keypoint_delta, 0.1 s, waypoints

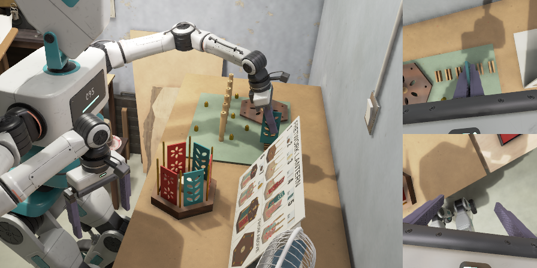R -211 800 795, 0 100 0, -71 0 -70, 128. L 280 840 1279, 35 93 -1, -19 6 -98, 3. Base. Camera 948, 2 56 83, 100 -4 0

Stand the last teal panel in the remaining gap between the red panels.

R500500501 L470467483497500493501500483 B500500500
